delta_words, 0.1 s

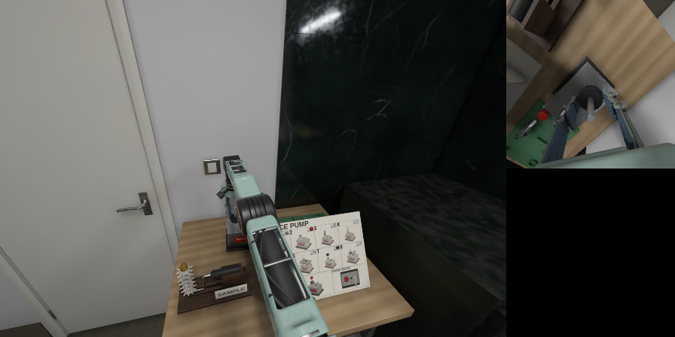R -85 596 726, 2 100 2, -93 1 36, 52. Base. Camera 754, 0 43 90, 100 0 0

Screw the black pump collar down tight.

R right 0 cw 27 tipleft 2 close 5 B500500500
